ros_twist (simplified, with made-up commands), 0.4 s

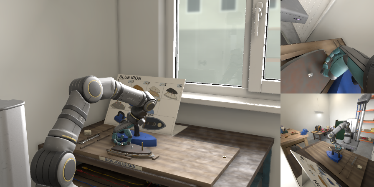R 484 12 38, 0 0 -100, -28 96 0, 2, tips 15 26 90, 16 46 91, 6 37 61. Base. Camera -578 -574 498, 89 42 -19, 42 -91 -1

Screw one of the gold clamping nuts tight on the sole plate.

twist: {linear: {x: 0.003, y: -0.006, z: 0.001}, angular: {x: 0.01, y: -0.01, z: -1.98}}
gripper: {position: 0.000}
thumb: {thumb_x: 0.001, thumb_y: 0.009, thumb_z: -0.002}
index: {index_x: 0.001, index_y: -0.008, index_z: -0.003}
middle: {middle_x: 0.000, middle_y: 0.000, middle_z: -0.005}
cmd_vel: {linear: {x: 0.000, y: 0.000}, angular: {z: 0.000}}
